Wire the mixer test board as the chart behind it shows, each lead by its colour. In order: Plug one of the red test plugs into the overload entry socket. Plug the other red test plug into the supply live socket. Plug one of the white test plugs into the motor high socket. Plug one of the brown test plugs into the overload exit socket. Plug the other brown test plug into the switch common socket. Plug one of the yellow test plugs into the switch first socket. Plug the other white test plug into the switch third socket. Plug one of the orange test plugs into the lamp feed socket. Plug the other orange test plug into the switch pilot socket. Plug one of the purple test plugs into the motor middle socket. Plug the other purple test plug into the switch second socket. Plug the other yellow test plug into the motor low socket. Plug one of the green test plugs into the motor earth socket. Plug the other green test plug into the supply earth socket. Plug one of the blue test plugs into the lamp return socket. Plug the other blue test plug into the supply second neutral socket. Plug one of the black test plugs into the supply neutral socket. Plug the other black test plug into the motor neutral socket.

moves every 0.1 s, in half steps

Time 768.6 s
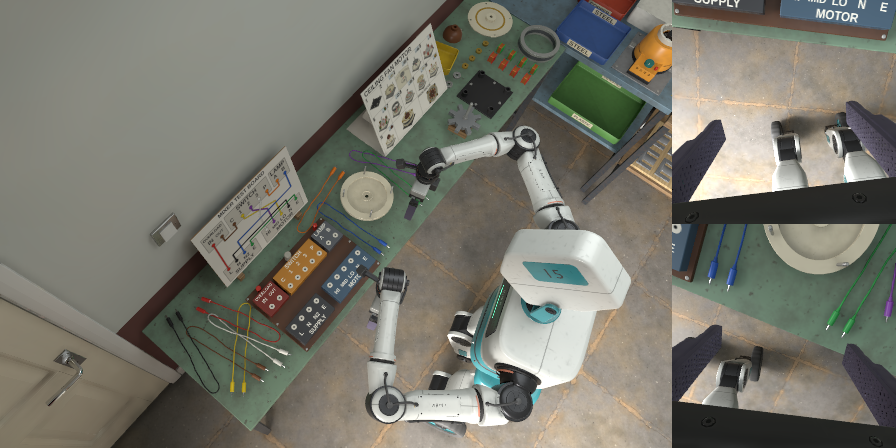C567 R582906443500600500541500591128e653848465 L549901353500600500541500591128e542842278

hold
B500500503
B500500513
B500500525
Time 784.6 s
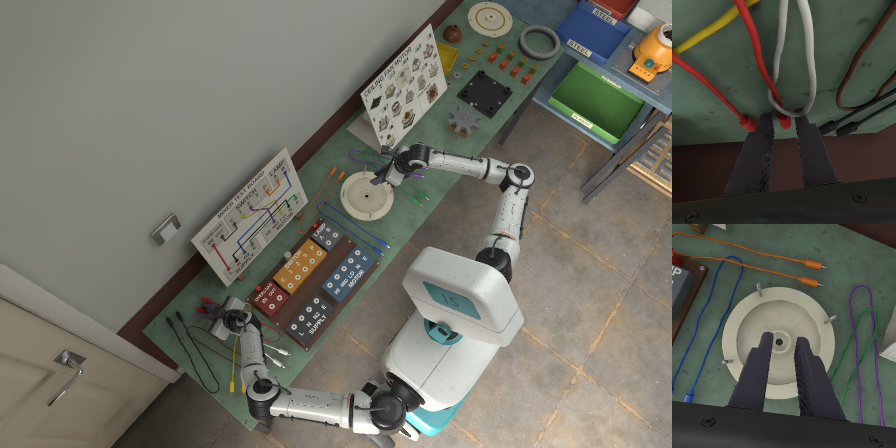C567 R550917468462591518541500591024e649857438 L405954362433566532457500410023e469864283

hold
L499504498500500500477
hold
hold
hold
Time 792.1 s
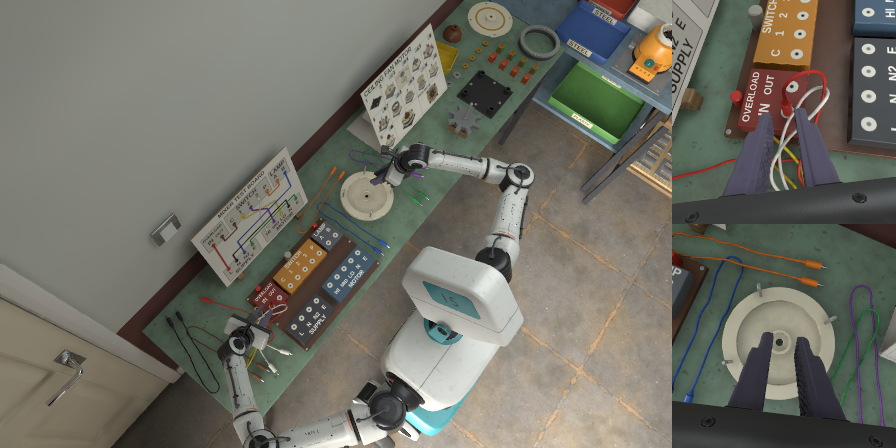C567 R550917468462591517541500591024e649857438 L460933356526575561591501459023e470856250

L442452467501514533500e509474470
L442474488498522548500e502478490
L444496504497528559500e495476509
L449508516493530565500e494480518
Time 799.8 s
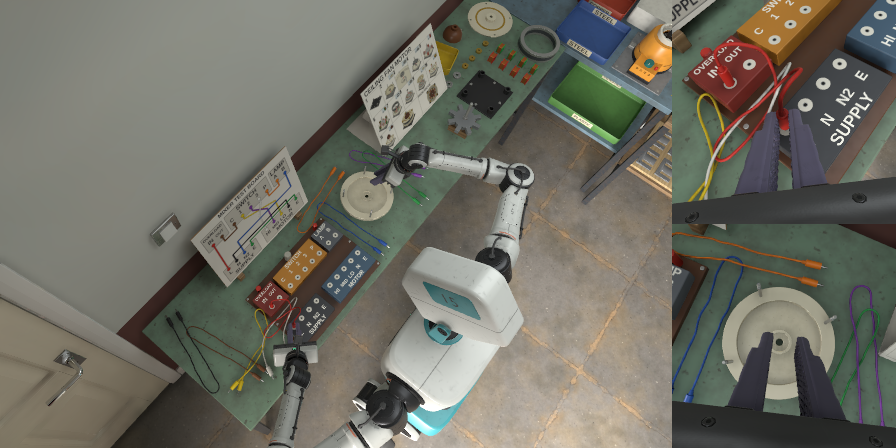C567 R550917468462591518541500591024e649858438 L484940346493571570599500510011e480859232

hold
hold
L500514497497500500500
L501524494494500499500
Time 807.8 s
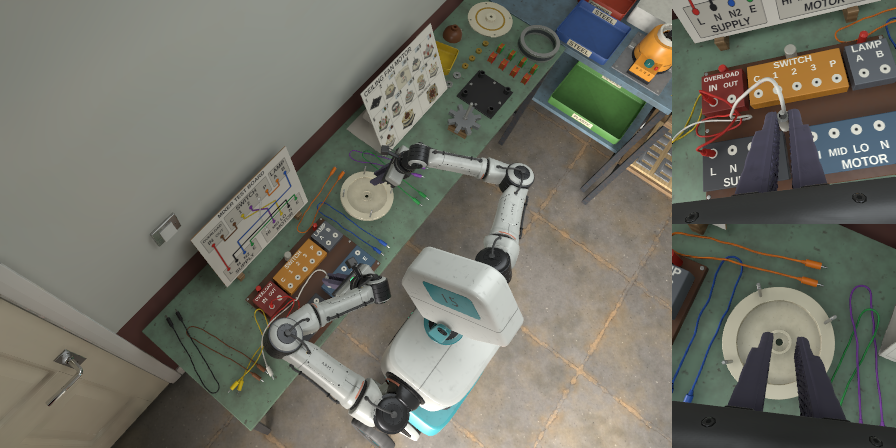C567 R550917468462591518542500591024e649858438 L511911378450578537565505576011e482835318

L518576532519498508500e530554550
L505572509510498502500e520544528
L500550500e505532509
L499528498e503518503
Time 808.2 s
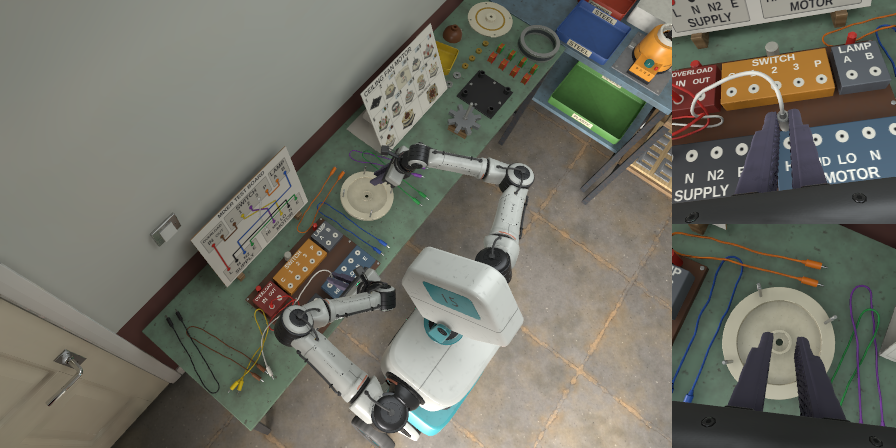C567 R550917468462591517541500591024e649857438 L513925382447572544563499577011e486845325

L497512497e504508502
L499504498
L500500500500500500500
hold
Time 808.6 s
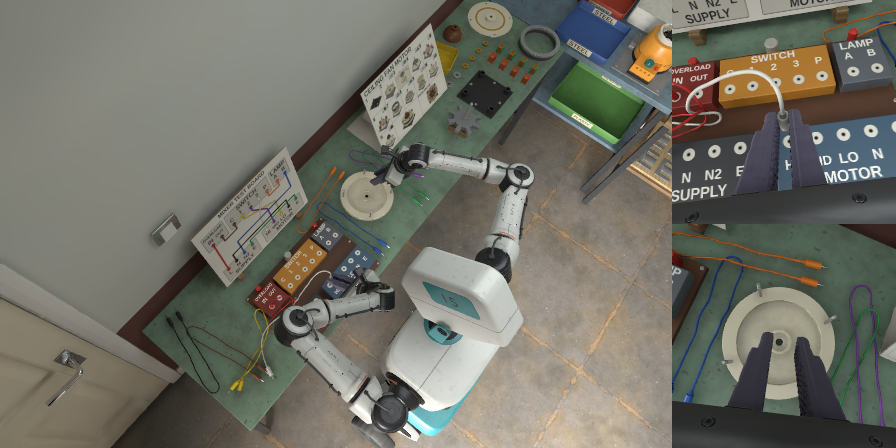C567 R550917468462591518541500591024e649858438 L513926382447572544563500577011e486846325

L500502500
L500516500
L500532500
L500542500501500502500
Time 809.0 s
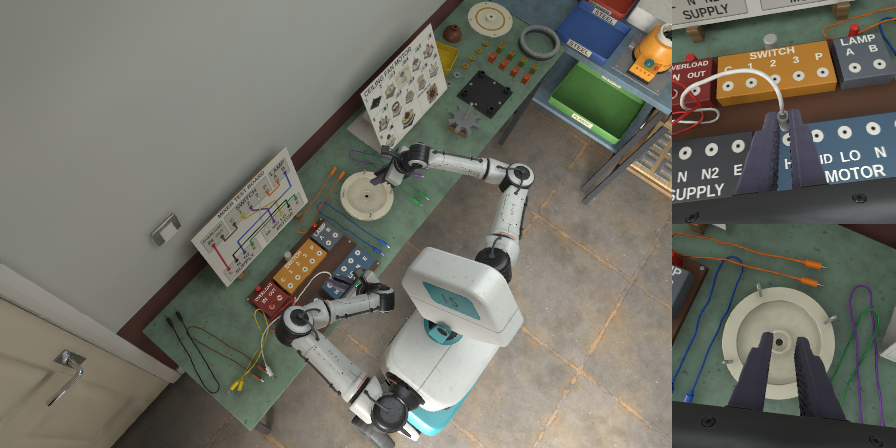C567 R550917468462591518541500591024e649858438 L513930382446572544563500577011e487849326

L500546500
L500536500
L499524498e507510505
L499518498
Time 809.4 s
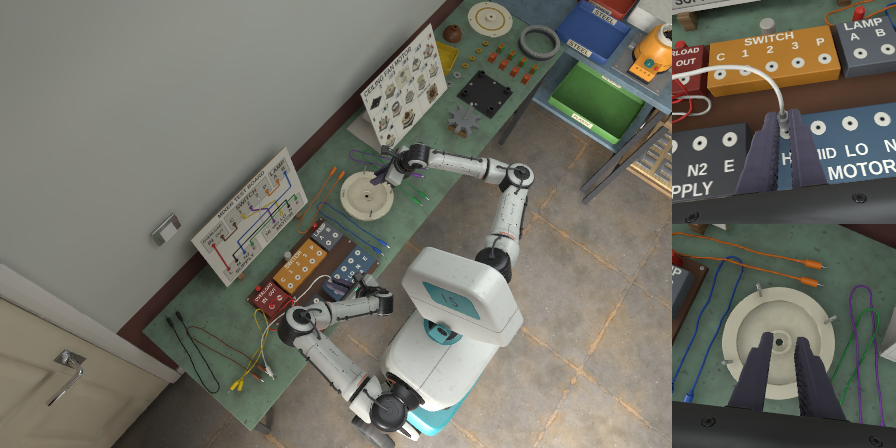C567 R550917468462591518541500591024e649858438 L513938382446572544563500578011e488854327

L500514500
hold
L500506500
hold
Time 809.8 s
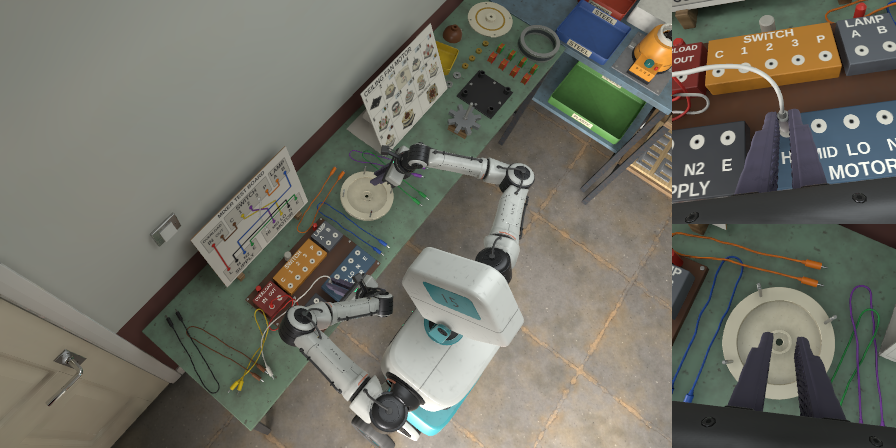C567 R550917468462591518541500591024e649858438 L513939382446571545563500577011e489855327

hold
L500512497496500498500
L499520496495500497500
L499528493493500495500
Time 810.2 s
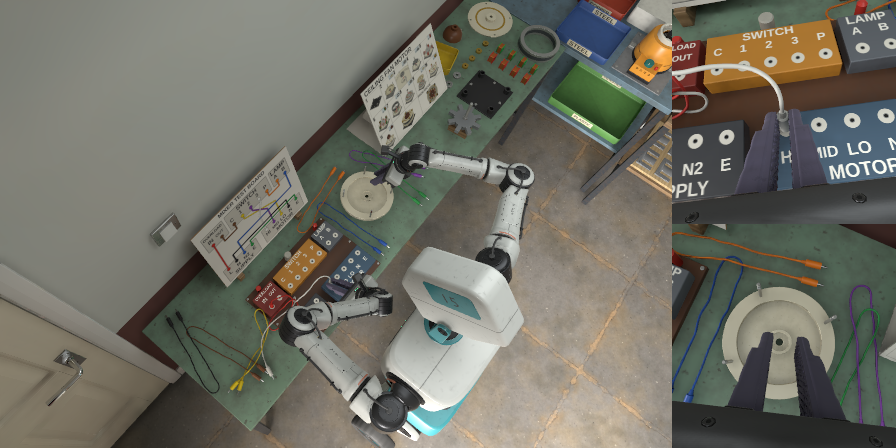C567 R550917468462591518541500591024e649858438 L513940382446572544563500577011e489855327

L501532492492500493500
L501530492
hold
L499510496497500500500
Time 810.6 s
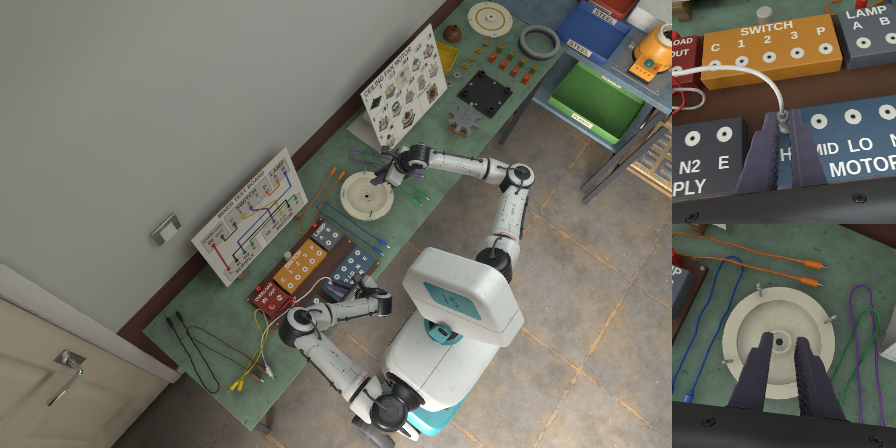C567 R550917468462591518541500591024e649858438 L513942382447572544563500577011e488856327

L497500500501500502500
L497498500
L497496500
hold
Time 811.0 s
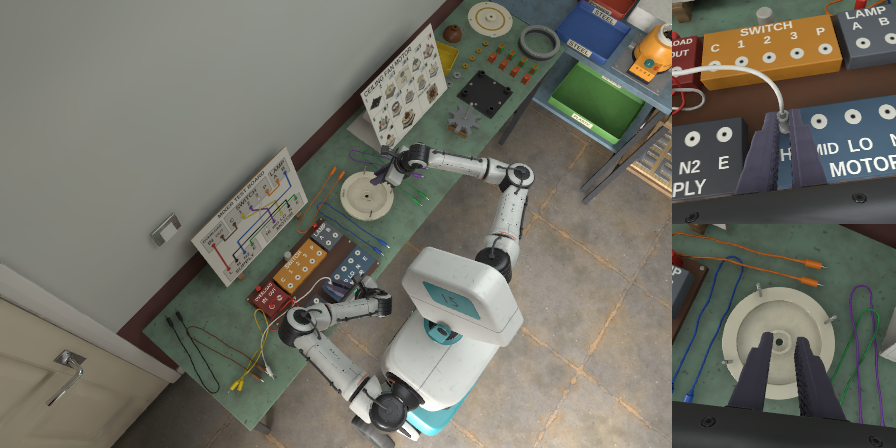C567 R550917468462591517541500591024e649858438 L513942382447572544564500577011e488856327

hold
L500500500500500500500
hold
hold
hold
L500500500500500500512
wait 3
